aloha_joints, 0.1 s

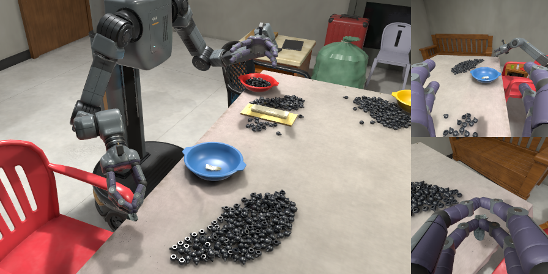R joints -15 22 58 110 -151 60 -92, 489 -767 104, 63 -56 -54, -67 -75 0, 0, tips 22 -5 177, 22 8 178, -22 5 177, -22 -9 177. L joints 9 27 -5 111 -74 70 -152, 548 33 280, 16 -98 -7, -99 -16 -2, 151, tips 22 88 176, 22 -88 176, -22 -88 176, -22 88 176. Torso joints 497. Camera 1008 -1407 846, -35 76 -54, 90 43 2
[0.166, 0.471, -0.089, 1.940, -1.295, 1.222, -2.652, 1.00, 0.022, 0.088, 0.176, 0.022, -0.088, 0.176, -0.022, -0.088, 0.176, -0.022, 0.088, 0.176, -0.261, 0.388, 1.005, 1.914, -2.630, 1.055, -1.598, 0.00, 0.022, -0.005, 0.177, 0.022, 0.008, 0.178, -0.022, 0.005, 0.177, -0.022, -0.009, 0.177, 0.497]

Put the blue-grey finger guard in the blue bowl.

[0.165, 0.471, -0.088, 1.940, -1.294, 1.222, -2.652, 1.00, 0.022, 0.088, 0.176, 0.022, -0.088, 0.176, -0.022, -0.088, 0.176, -0.022, 0.088, 0.176, -0.270, 0.387, 1.004, 1.932, -2.616, 1.064, -1.603, 0.00, 0.022, 0.024, 0.159, 0.022, -0.035, 0.150, -0.022, -0.033, 0.151, -0.022, 0.031, 0.152, 0.497]
